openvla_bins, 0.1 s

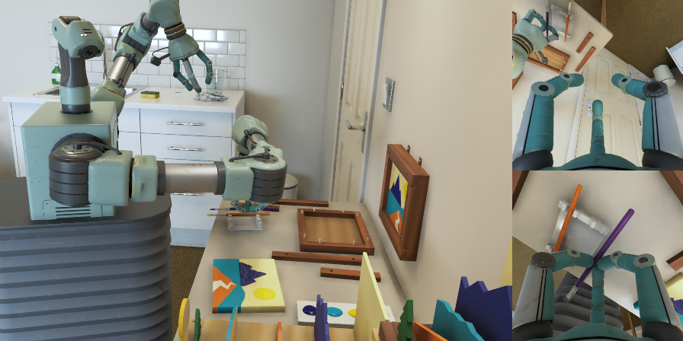R -19 116 1343, -1 92 40, 12 40 -91, 4, tips 0 -15 132, 7 4 131, -6 4 132. L -171 -253 1396, 33 83 45, -85 5 53, 47, tips 0 32 147, 27 -16 146, -27 -16 146. Base. Camera 593, 4 -95 -31

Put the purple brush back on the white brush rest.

128 128 129 128 127 128 0 128 128 128 128 128 128 128 128 128 128 128 128 128 128 128 85 128 128 128 128 128 128 128 128 128 128 128 128
